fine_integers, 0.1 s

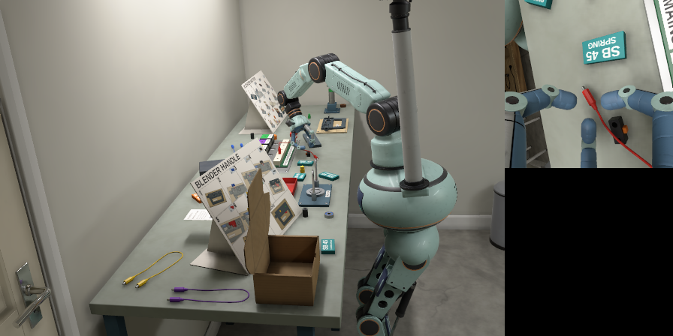R 310 -394 916, -39 45 -80, 53 -61 -60, 30, tips 0 -23 133, 20 12 133, -20 11 133. Base. Camera 63 1757 1629, 22 -91 -34, -98 -20 -9
31012,-39420,91573,-23689,-8832,2924,3015,0,-2325,13260,1977,1171,13251,-1998,1137,13266,0,0,0

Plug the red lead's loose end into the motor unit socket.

30383,-39486,91072,-23699,-8849,2929,3025,0,-2321,13261,1983,1182,13244,-1988,1199,13265,-1,2,0
